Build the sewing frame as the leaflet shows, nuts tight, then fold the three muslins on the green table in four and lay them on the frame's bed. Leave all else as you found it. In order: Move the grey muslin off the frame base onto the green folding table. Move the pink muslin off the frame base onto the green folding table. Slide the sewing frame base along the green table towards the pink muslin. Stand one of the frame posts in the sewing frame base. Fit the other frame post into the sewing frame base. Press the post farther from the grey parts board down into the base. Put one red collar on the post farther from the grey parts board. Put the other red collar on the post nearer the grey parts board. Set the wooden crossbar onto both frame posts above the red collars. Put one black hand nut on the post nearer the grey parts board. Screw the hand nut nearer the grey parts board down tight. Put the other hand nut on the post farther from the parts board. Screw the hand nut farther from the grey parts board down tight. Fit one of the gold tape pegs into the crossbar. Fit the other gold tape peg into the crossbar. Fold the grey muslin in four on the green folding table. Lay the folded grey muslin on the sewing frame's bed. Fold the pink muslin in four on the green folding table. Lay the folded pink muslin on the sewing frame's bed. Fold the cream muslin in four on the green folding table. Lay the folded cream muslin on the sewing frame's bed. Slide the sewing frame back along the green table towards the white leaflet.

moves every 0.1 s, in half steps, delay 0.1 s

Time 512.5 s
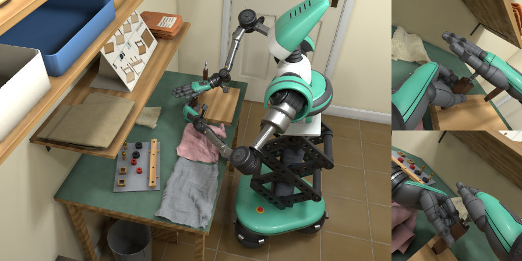C543 R495796626455588488415453477029t556604575i526642599m504653602r483644598l461621588e570723705 L500799628528522594595509470019t517471627i521437627m504438625r487439622l472433609e550773504

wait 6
R502512500500500498500 L498504498
R502514502501500496500 L498506498
R502516502501500494500e501508504 L498508498
R502518502501500492500e501512504
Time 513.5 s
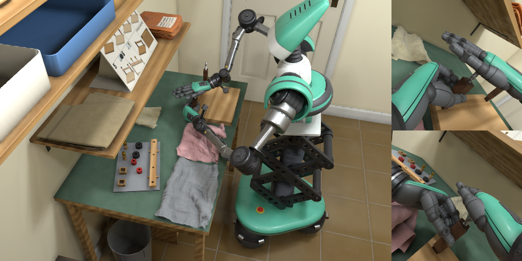C543 R496796626456589489414454477029t556604575i526642599m504653602r483644598l461621588e570723704 L500799628528522594595509470019t517471627i521437627m504437625r487439622l472433609e550774504

R504518501501500492500 L498508498
R504520501501500492500 L500510498
R504522501501498492500e501510504 L498510498
R505524503501498492500 L498512498498500498500
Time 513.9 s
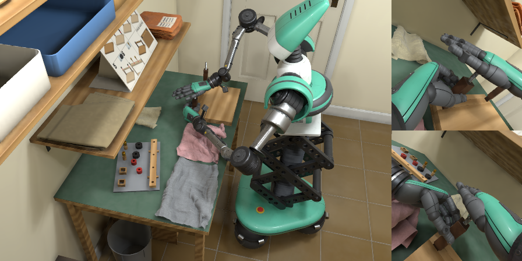C543 R497797626460591490412459477029t556604575i526642599m504653602r483644598l461621588e570722704 L501800628528521594595509470019t518471627i521437627m504438625r487439622l472433609e551774504

hold
R500524502 L498512500
hold
hold
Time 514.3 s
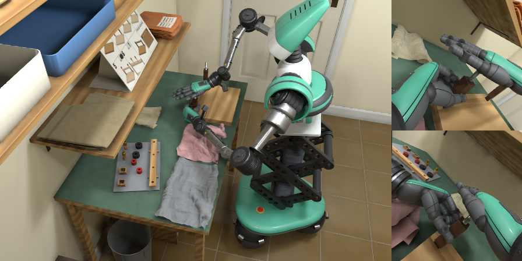C543 R497797626463593490411462476029t556604575i526642599m504653602r483644598l461621588e570722704 L501800628528522593595509469019t518471627i521436627m504438625r487439622l472433609e550774505

hold
R500512500
R500498500
R498478500498502500500
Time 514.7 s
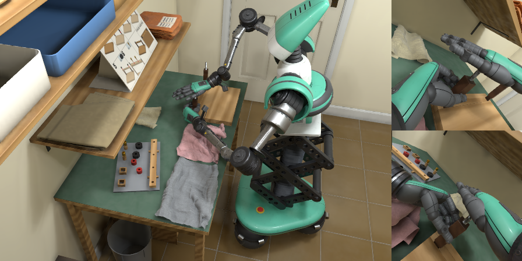C543 R497797626464593490411463476029t556604575i526642599m504653602r483644598l461621588e570721704 L501801628528522593595509469019t518471627i521437627m504438625r487439622l472433609e550774505

R498458500 L498506498
R500448500498502502500
R503452504498502502500
R506458509498502502500
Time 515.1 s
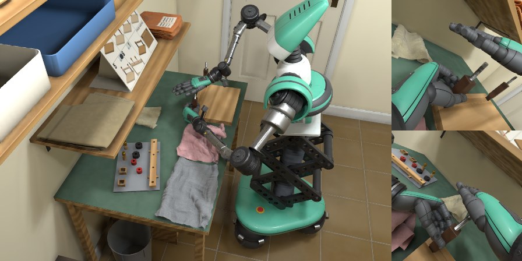C543 R497789626463592490410462477029t556604575i526642599m504653602r483644598l461621588e572717705 L500801628528522593595508469019t518471627i521436627m504438625r487439622l472433609e550774504

R509460517498504502500
R512462524500504502500
R517464532500504502500
R521466541
